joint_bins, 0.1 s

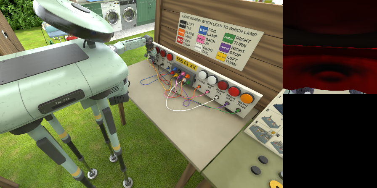R joints -73 104 95 75 -104 -66 -3, 815 359 891, 39 2 -92, 4 -100 0, 24. Torso joints 611. Base. Camera 6 -545 1559, 43 60 -68, 81 -59 -1

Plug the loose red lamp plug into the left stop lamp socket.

126 130 127 129 126 127 128 51 128 128 128 128
